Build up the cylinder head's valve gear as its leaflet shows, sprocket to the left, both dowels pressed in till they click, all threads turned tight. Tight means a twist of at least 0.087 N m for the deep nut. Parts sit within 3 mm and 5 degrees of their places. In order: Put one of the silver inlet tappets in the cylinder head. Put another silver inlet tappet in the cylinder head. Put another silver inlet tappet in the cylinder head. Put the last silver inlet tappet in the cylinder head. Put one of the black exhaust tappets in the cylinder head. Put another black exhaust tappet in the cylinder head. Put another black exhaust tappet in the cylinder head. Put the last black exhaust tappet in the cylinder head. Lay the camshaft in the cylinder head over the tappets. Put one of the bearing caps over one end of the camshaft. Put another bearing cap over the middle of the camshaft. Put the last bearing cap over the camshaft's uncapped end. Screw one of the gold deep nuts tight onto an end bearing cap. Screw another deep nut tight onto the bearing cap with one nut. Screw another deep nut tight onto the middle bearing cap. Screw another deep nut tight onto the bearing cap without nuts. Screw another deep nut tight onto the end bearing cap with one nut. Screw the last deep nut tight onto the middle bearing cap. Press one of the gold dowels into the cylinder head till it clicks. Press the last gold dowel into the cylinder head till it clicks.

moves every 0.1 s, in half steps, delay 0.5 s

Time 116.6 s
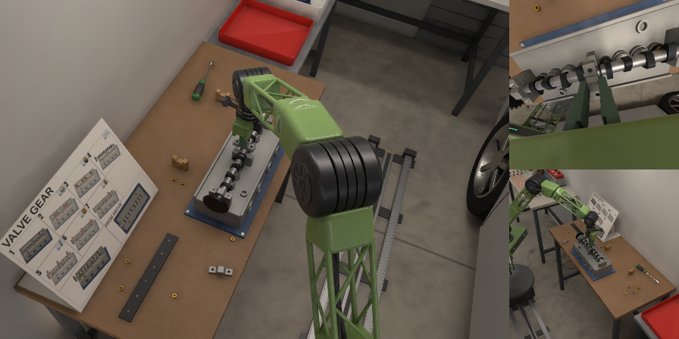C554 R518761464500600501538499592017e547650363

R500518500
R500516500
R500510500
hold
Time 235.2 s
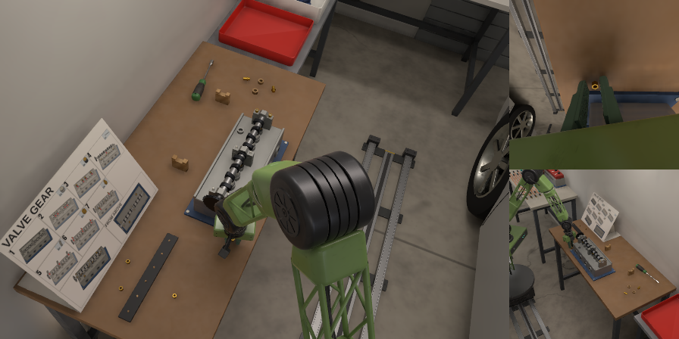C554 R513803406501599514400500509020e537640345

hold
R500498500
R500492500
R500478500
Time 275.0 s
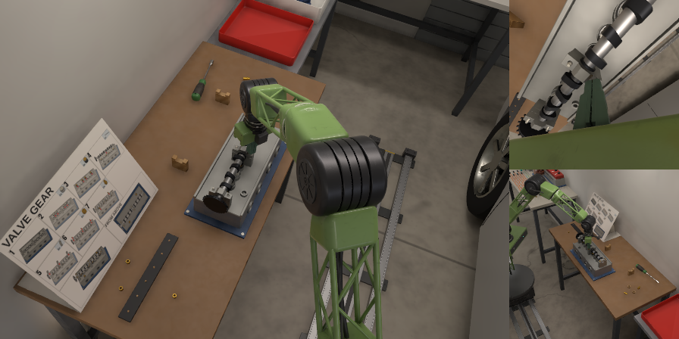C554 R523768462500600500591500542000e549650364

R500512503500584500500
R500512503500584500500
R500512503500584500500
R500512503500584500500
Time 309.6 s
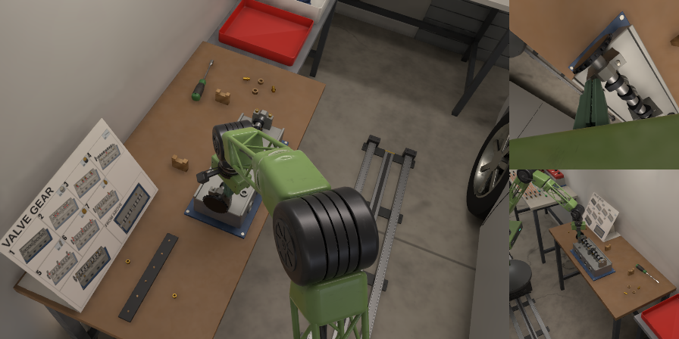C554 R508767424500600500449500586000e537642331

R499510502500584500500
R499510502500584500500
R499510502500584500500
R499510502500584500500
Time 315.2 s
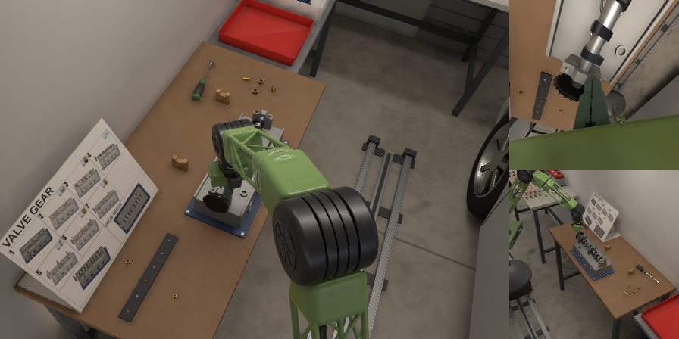C554 R507767424500600500588500548000e537642330

R500500500500418500500
R500500500500418500500
R500500500500418500500
R500500500500418500500
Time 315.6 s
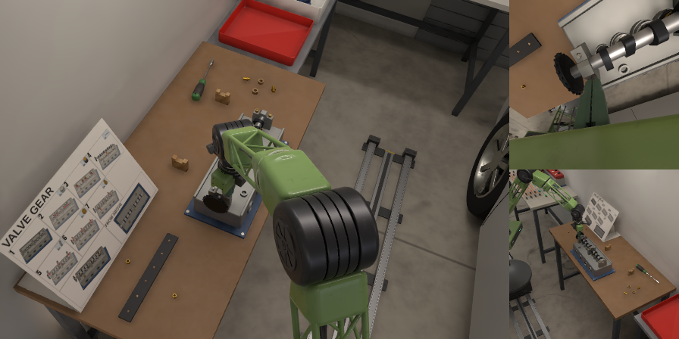C554 R507767424500600500544500590000e537642331

R500500500500420500500
R500502500500420500500
R500500500500418500500
R500500500500418500500
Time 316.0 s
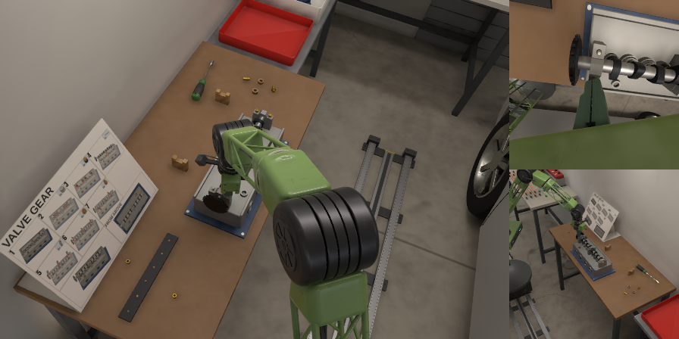C554 R507767424500600500483500599000e537642330

R500500500500418500500
R500500500500418500500
R500500500500418500500
R500502500500428500500
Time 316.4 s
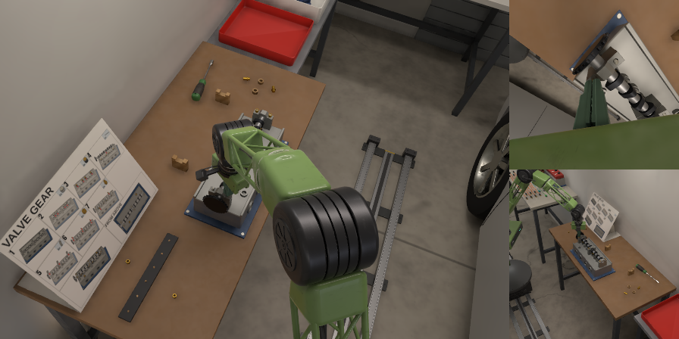C554 R507767423500600500429500571000e537642331

R500506500500460500500
R500510500500498500500
R500508500500540500500
R500506500500570500500
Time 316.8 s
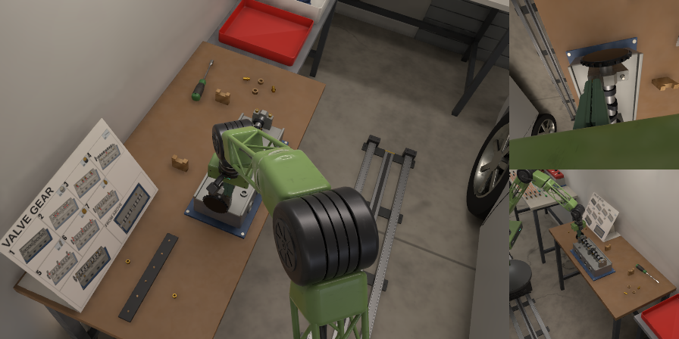C554 R507767424500600500401500516000e537642331

R500508500500582500500
R500508500500584500500
R500508500500584500500
R500508500500584500500
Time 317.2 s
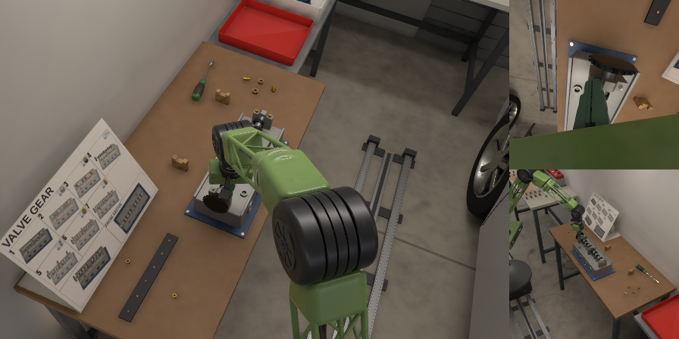C554 R507767424500600500400500497000e537642331

R500510500500584500500
R500510500500584500500
R500510500499584502500
R500512500499584502500
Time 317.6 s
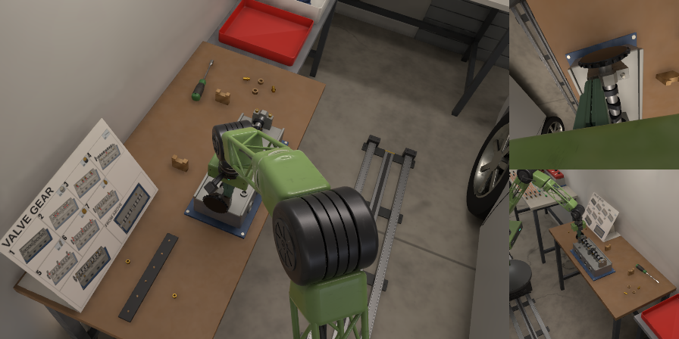C554 R507767424500600500416500554000e537642331

R500512500498584499500
R500512500498584499500
R500512500500584500500
R500512500500584500500
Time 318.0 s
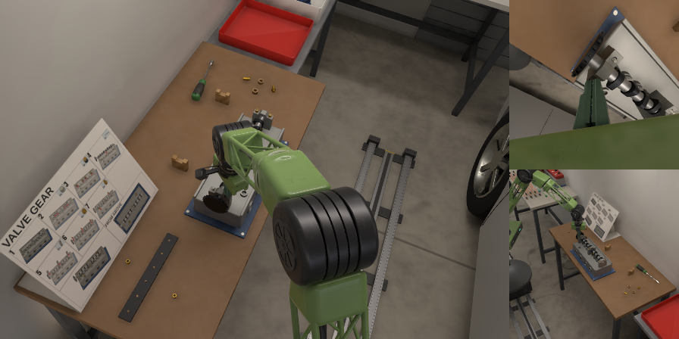C554 R507768424500600501462500593000e537642331

R500512500500584500500
R500512500500584500500
R500512500500584500500
R500512500499584502500
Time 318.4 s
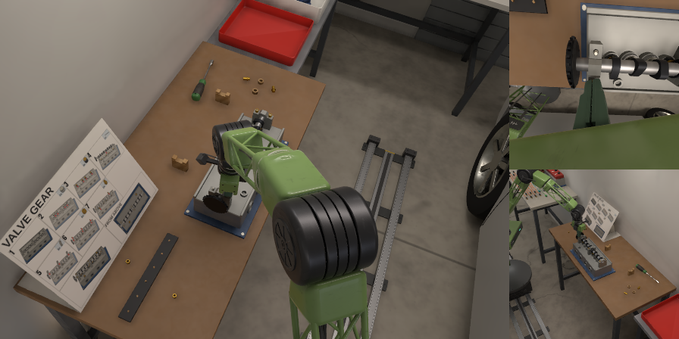C554 R507768424500600500523500597000e537642331

R500512500499584502500
R500512500498584499500
R500512500498584499500
R499512502500584500500
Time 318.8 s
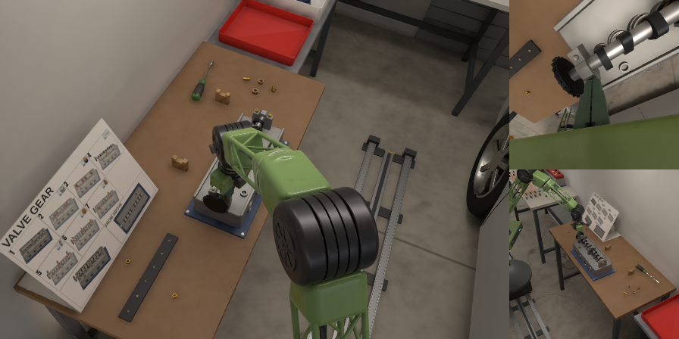C554 R508768424500600501575499566000e537642331

R500512500500584500500
R500512500500584500500
R500512500500584500500
R500512500500584500500
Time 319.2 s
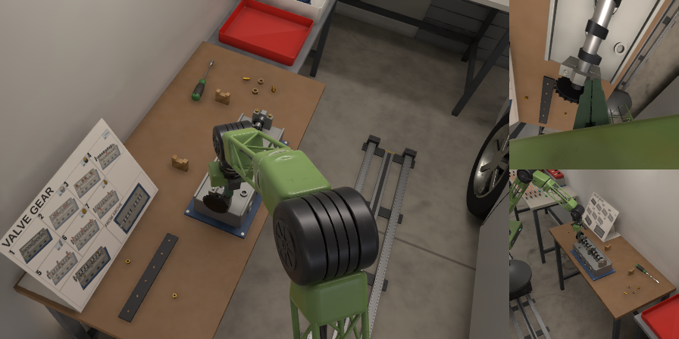C554 R507768423500600500600500510000e537642331

R500512500500584500500
R500512500499584502500
R500512500499584502500
R502512501500584500500
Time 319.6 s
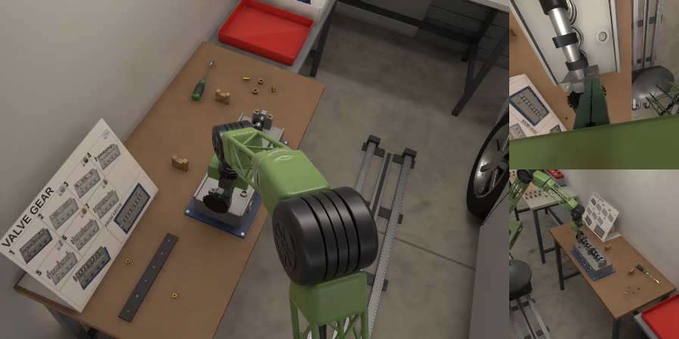C554 R507768423500600500587500450000e537642331

R502512501498584499500
R500512500498584499500
R500512500500584500500
R500512500500584500500
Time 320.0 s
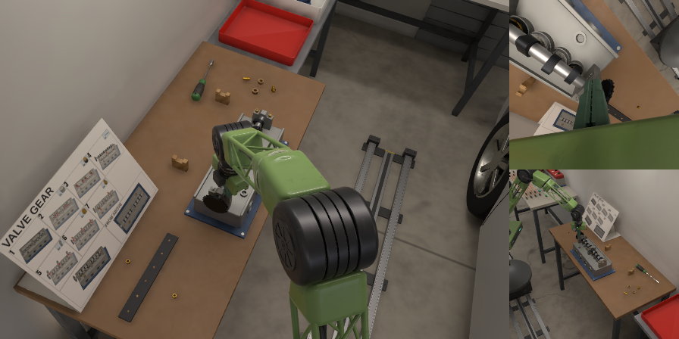C554 R507768423499600500535500406000e537642331

R500512500500584500500
R500512500500584500500
R500512500500584500500
R500512500498570499500
